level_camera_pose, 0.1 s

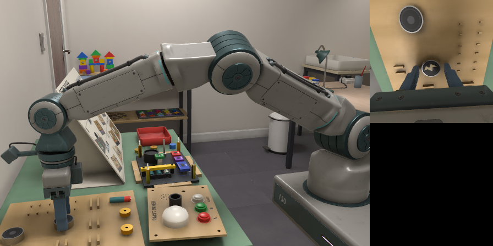R -254 394 631, 0 100 0, -24 0 97, 52. Base. Camera 423, 0 29 96, 100 0 0
R437599408500600500476500597052 B500500500

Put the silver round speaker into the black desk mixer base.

R436598408499600500476500597052
